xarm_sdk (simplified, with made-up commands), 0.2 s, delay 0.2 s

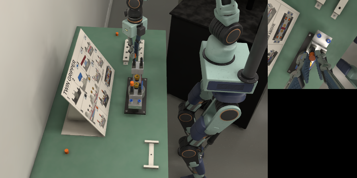R 422 32 199, -1 0 -100, -70 -72 0, 15. Base. Camera 360 1154 1144, 4 -69 -73, -100 -7 1
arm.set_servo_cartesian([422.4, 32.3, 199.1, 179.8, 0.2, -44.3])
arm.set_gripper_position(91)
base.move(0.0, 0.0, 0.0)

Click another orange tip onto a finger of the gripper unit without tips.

arm.set_servo_cartesian([423.1, 32.9, 194.3, 179.7, 0.1, -44.1])
arm.set_gripper_position(48)
base.move(0.1, 0.1, 0.0)
